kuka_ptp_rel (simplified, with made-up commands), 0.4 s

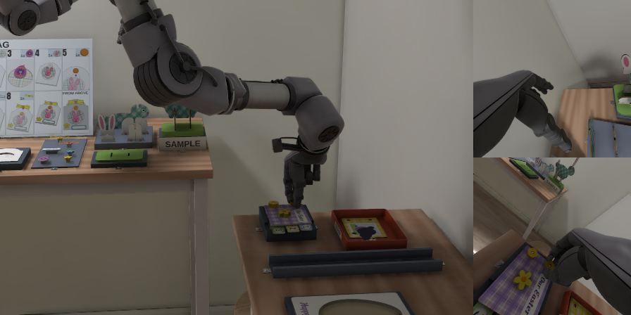R joints 4 24 75 59 -67 -73, 419 -359 50, -2 -1 -100, 55 84 -2, 12, tips 15 34 124, 22 63 126, 5 61 125, -11 40 61, -27 38 56. L joints 23 23 88 24 -74 -1, 593 425 282, 0 0 -100, -100 0 0, 96, tips 15 12 123, 26 -105 124, 5 -106 125, -16 -106 122, -40 -102 103. Torso joints 731. Base. Camera -656 -1325 609, 65 69 -31, 73 -68 0

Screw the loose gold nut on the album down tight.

R: PTP_REL {A1 -10.03, A2 -9.02, A3 9.82, A4 -37.31, A5 20.20, A6 57.83}
R: GRIP(0.6)
R: SET_ring({ring_x -0.1, ring_y 1.0, ring_z -3.3})
R: SET_little({little_x -0.1, little_y 1.0, little_z -3.4})
